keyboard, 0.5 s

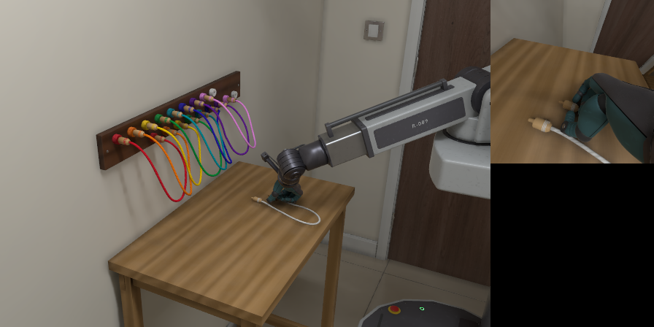R 103 786 1438, -45 88 16, 61 17 78, 6, tips 17 29 104, 18 64 104, 6 36 87, -9 31 79, -18 32 70. Base. Camera 784, 0 42 91, 100 -1 0

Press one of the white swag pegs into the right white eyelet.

> f2 x6 thumb 1 6 -2 index 2 -6 -3 middle 0 -1 -2 ring 0 0 -3 little 1 0 -2
